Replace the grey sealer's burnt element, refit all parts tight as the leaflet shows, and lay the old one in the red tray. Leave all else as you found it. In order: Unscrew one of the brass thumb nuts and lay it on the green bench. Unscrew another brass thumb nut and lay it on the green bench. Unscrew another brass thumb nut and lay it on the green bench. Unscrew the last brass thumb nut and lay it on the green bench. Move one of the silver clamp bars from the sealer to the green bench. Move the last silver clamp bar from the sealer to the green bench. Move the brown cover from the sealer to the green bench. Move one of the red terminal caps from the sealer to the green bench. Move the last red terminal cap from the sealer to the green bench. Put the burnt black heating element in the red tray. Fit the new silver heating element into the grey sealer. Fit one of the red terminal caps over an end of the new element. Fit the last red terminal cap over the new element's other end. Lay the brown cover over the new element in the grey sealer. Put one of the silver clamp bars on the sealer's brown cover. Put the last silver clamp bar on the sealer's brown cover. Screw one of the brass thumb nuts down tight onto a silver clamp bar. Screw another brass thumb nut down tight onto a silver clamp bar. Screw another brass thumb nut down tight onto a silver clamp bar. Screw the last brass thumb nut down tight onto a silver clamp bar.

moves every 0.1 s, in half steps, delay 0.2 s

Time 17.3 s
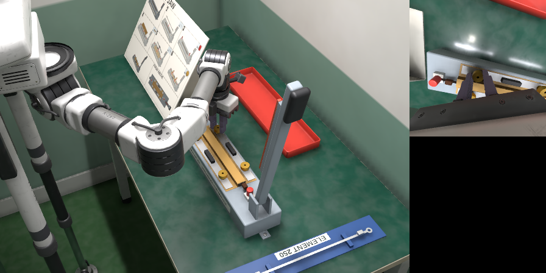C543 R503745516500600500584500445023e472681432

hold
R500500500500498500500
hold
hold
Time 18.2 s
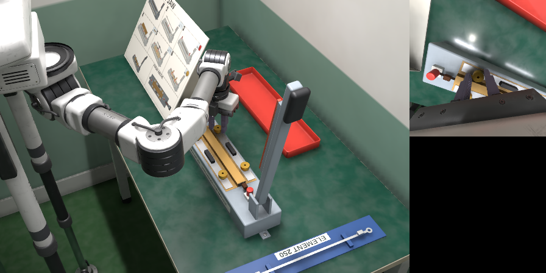C543 R503745516500600500584500446029e472681432

R500500500500618500500
R500500500500618500500
R500500500501620502500e501498502
R500500500500620500500
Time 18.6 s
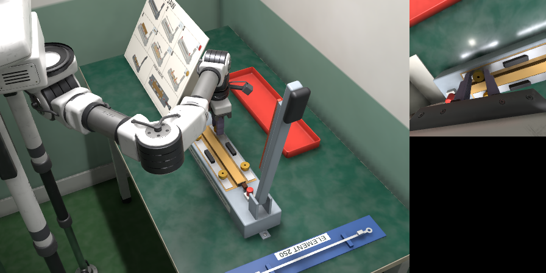C543 R503745516500600500518500402029e472679432

R499500502501618502500
R491500505501618502500
R488500508503620503500
R485500513505620503500
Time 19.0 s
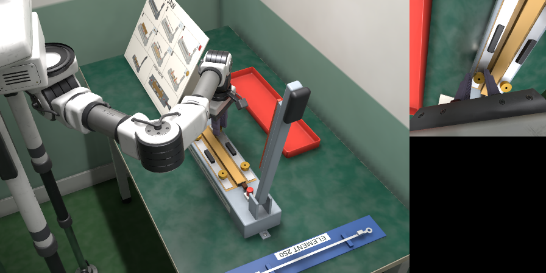C543 R505745515501600499439500421029e472677432

R483500519505620503500
R492502515502620501500e503498503
R501502502502620501500e501500502
R502500499502620501500
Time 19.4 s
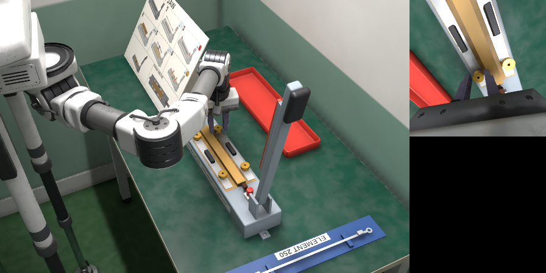C543 R503745516501600499400501491029e472675433

R500500500501620502500
R500500500500620500500
R499500498500620500500
R500500500500620500500
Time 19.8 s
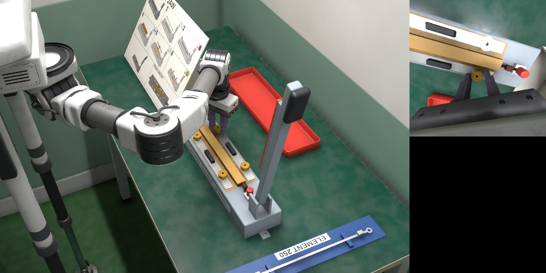C543 R503745516500600500427500568029e472673433

R500500500500620500500
R500500500500618500500
R500500500500618500500e499488502
R498500501501618502500
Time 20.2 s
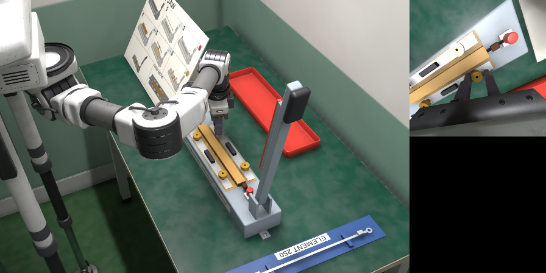C543 R503745516500600500502500600029e472670434

R490500503501620502500
R489500505501620504500
R490502507502620501500
R500500500501614502489
